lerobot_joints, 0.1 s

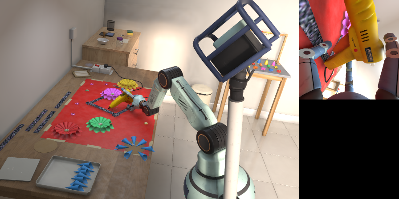R joints 52 53 95 -1 -54 27, 428 -617 819, 61 -77 -19, -13 -32 94, 103, tips 0 -56 147, 81 47 141, -25 14 146. Torso joints 158. Base. Camera 218 1137 1722, 4 -89 -45, -99 -11 13
{"j1.pos": 51.7, "j2.pos": 52.7, "j3.pos": 94.7, "j4.pos": -1.3, "j5.pos": -53.7, "j6.pos": 26.9, "grip.pos": 72, "thumb_x.pos": 0.0, "thumb_y.pos": -56.0, "thumb_z.pos": 146.6, "index_x.pos": 81.2, "index_y.pos": 46.9, "index_z.pos": 140.9, "middle_x.pos": -24.9, "middle_y.pos": 14.2, "middle_z.pos": 146.2, "t1.pos": 157.7, "forward.pos": 0.0, "left.pos": 0.0, "turn_left.pos": 0.0}

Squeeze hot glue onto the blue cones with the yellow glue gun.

{"j1.pos": 51.7, "j2.pos": 52.7, "j3.pos": 94.7, "j4.pos": -1.3, "j5.pos": -53.8, "j6.pos": 26.9, "grip.pos": 61, "thumb_x.pos": 0.0, "thumb_y.pos": -53.0, "thumb_z.pos": 146.6, "index_x.pos": 66.2, "index_y.pos": 38.9, "index_z.pos": 146.9, "middle_x.pos": -20.9, "middle_y.pos": 12.2, "middle_z.pos": 147.2, "t1.pos": 157.7, "forward.pos": 0.0, "left.pos": 0.0, "turn_left.pos": 0.0}
